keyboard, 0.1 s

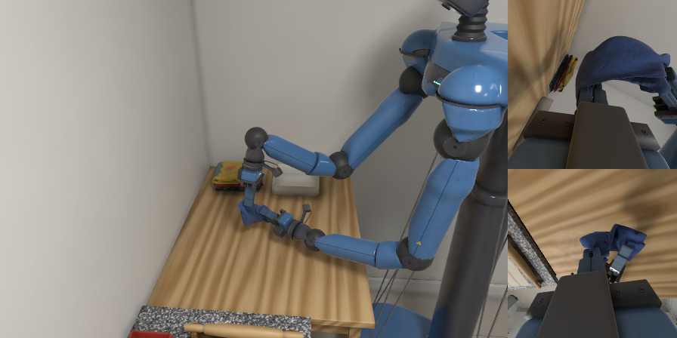R -50 746 1128, -15 98 -14, 27 18 95, 5. L -1 837 1186, -74 -4 67, -21 -94 -28, 7. Base. Camera 937, -2 48 88, 100 5 0

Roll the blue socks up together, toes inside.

R> a1 r2 k1 e3 x5 L> a2 s1 k1 j1 x1
